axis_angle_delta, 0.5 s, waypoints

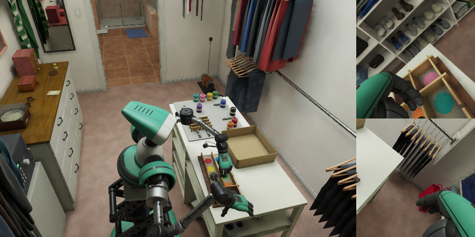R 377 -491 284, 0 0 -100, 100 0 0, 96, tips 15 -12 123, 21 106 124, 4 106 125, -13 107 122, -28 104 102. L 473 -131 109, 3 4 -100, 8 100 4, 16, tips 15 -32 124, 24 -62 125, 6 -63 125, -10 -40 66, -21 -40 59. Base. Camera -29 -1062 1293, 19 78 -60, 97 -24 0

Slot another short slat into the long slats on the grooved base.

right position: 0.0 0.0 0.0; rotation: -0.99 -0.13 -0.07 0.1
left position: 1.6 19.4 0.3; rotation: -0.50 -0.80 0.35 4.9; gripper: 1.6; thumb: 0.0 0.0 0.0; index: 0.0 0.0 0.0; middle: 0.0 0.0 0.0; little: 0.0 0.0 0.0
base: 0.0 0.0 0.0
